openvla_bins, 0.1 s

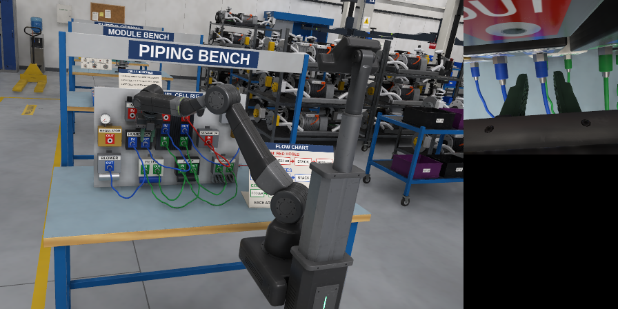R -373 -69 1771, -22 77 59, 93 0 36, 30. Base. Camera 753, 11 -95 -30

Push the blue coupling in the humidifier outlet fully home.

127 133 132 128 128 128 71 128 128 128
